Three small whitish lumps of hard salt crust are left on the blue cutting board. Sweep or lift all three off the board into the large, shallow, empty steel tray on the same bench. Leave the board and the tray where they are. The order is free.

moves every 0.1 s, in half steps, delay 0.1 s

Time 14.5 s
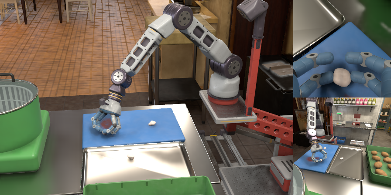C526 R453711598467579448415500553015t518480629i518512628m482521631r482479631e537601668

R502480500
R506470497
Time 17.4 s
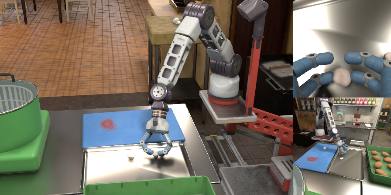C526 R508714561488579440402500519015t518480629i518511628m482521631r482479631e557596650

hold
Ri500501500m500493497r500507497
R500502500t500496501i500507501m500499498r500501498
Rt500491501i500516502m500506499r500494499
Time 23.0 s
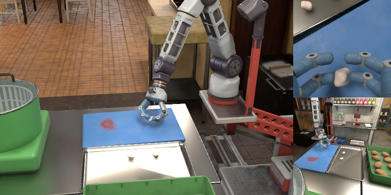C526 R505705616475581447410500543014t518480629i518511628m482518631r482482630e566577681

R505482466500496500500
R509478435498492500500
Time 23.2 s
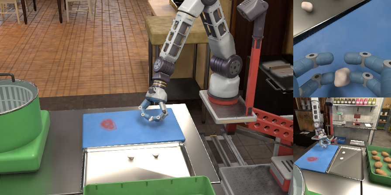C526 R505705615476581446409501542014t518480629i518511628m482518631r482482630e566577681

R515480407498488502500
R517488391498486502500
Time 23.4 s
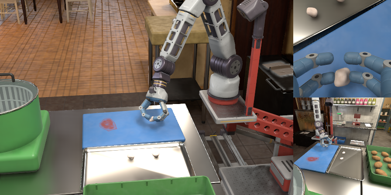C526 R506702609477581446408501540014t518480629i518511628m482518631r482482630e567577679

R518494387498484500500
R518498387498484500500
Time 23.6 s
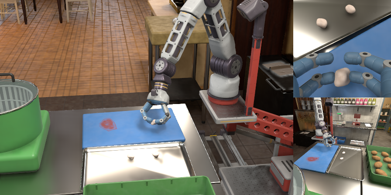C526 R508701598479580444406500535014t518480629i518511628m482518631r482482630e567578674

R520498388498486500500
R518498387498486502500
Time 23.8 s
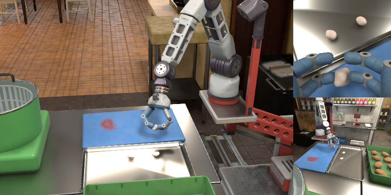C526 R510701584483580443404501529014t518480629i518511628m482518631r482482630e566582666

R518498387498484502500
R518500387498484502500
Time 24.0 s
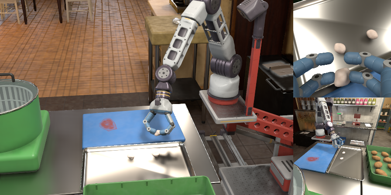C526 R512701572486580441403500524014t518480629i518511628m482518631r482482630e565586660

R518506387498486500500
R517522391498486500500
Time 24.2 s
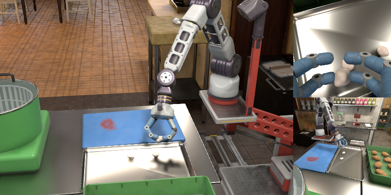C526 R514701564488580441402500520014t518480629i518511628m482518631r482482630e565588657

R516538403498488500500
R512554431496492499500
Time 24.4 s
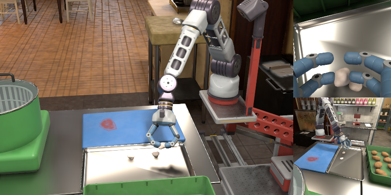C526 R515703552491580440401500515014t518480629i518511628m482518631r482482630e564593650

R506558460498494502500
R502548486498496502500
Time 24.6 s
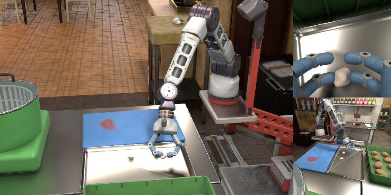C526 R517708544493579439401501512014t518480629i518511628m482518631r482482630e562598644

R501532496
R500516502
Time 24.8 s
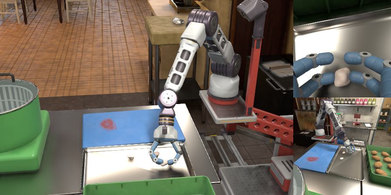C526 R517714542494579439400500510014t518480629i518511628m482518631r482482630e561602641

hold
hold
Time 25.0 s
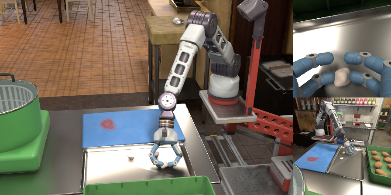C526 R517716542494579439400500510014t518480629i518511628m482518631r482482630e560603640

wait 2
R500502500i500501500m500494497r500505498
Rt500496501i500507501m500500498r500499499
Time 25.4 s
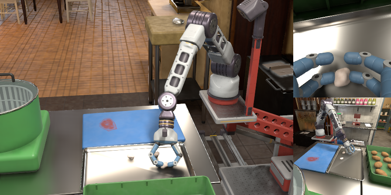C526 R517716542494579438400500510014t518480629i518511628m482518631r482482630e560603640

Rt500491502i500516502m500509499r500491500
Rt500489503i500518503m500512500r500488501
